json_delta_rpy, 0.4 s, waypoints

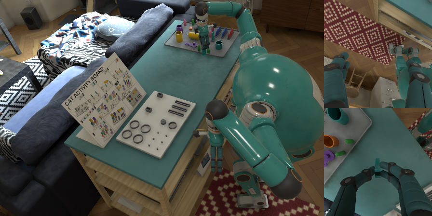R 325 -399 944, -2 0 -100, -41 91 0, 6, tips 0 -12 145, 12 11 146, -12 11 146. L 241 378 1007, 0 0 -100, 0 -100 0, 126, tips 0 75 145, 12 -74 147, -12 -74 147. Base. Camera 230 996 1923, 20 -66 -72, -98 -14 -14

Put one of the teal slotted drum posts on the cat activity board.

{"right": {"position": {"x": 43.8, "y": 62.1, "z": 4.5}, "rotation": {"roll": 0.2, "pitch": -0.6, "yaw": -3.1}, "grip": 0.00, "thumb": {"thumb_x": 0.0, "thumb_y": 14.8, "thumb_z": -6.9}, "index": {"index_x": 0.0, "index_y": -11.8, "index_z": -4.8}, "middle": {"middle_x": 0.0, "middle_y": -11.7, "middle_z": -4.8}}, "left": {"position": {"x": 0.2, "y": 0.2, "z": 0.1}}, "base": {"forward": 0.0, "left": 0.1, "turn_left": 0.0}}
